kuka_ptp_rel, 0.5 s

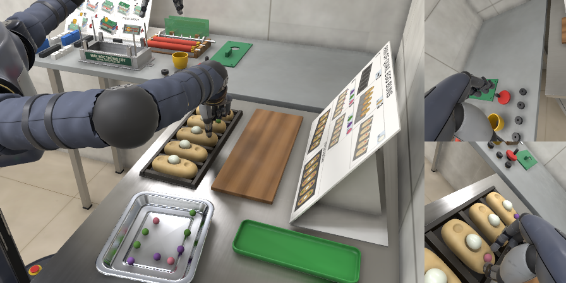R joints 112 41 -116 99 118 -41 -22, 539 -98 50, 0 0 -100, 38 92 0, 10, tips 15 29 124, 15 63 125, 7 44 70, -10 41 63, -22 40 57. L joints 105 60 -65 110 82 -99 46, 501 280 254, 0 0 -100, -100 0 0, 96, tips 15 12 123, 21 -106 124, 4 -106 125, -13 -107 122, -28 -104 102. Torso joints 635. Camera 291 -941 605, 24 79 -56, 96 -30 -1

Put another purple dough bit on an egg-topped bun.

R: PTP_REL {A1 3.20, A2 2.69, A3 0.63, A4 1.26, A5 2.12, A6 -3.28, A7 -0.97}
R: GRIP(10.3)
R: SET_middle({middle_x -0.6, middle_y 0.0, middle_z 3.2})
R: SET_ring({ring_x 0.1, ring_y 0.2, ring_z 1.6})
L: PTP_REL {A1 0.23, A2 -0.15, A3 0.07, A4 -0.09, A5 0.10, A6 -0.24, A7 0.04}
SET_torso({t1 -1.5})
